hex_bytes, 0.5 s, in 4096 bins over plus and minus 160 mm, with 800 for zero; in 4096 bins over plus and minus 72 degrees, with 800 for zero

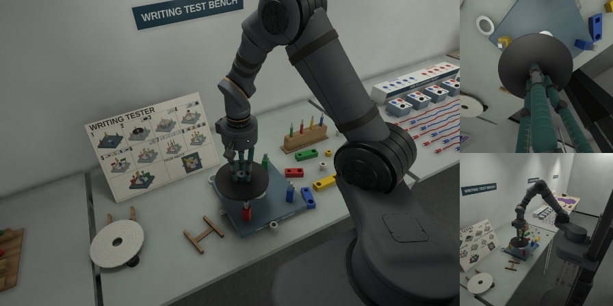R -6 619 597, 0 100 -1, 91 0 42, 29. Base. Camera 786, -4 66 75, 100 7 0

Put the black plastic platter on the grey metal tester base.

8AEAC6A0E800800800D90800800800
